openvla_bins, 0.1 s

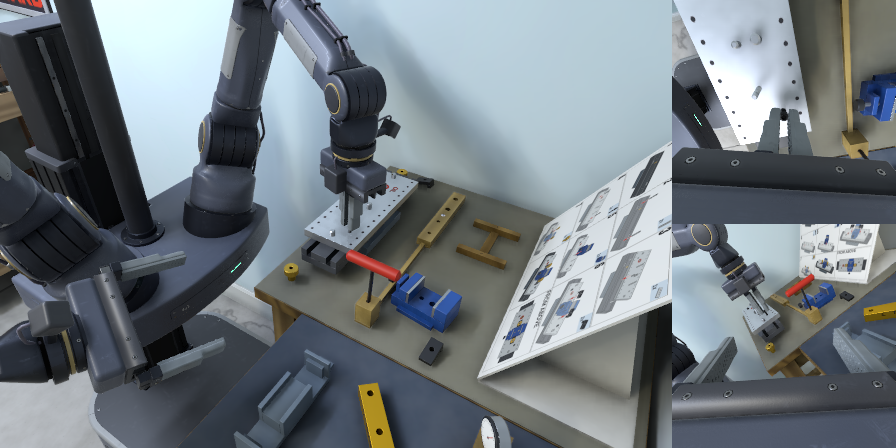R -168 92 533, 78 -21 59, 49 79 -36, 110. L 25 -7 774, -1 80 61, 62 48 -62, 8. Base. Camera 547, 2 -80 -60

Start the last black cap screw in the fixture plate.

128 128 128 128 128 128 255 128 130 129 128 128 128 0 128 128 128
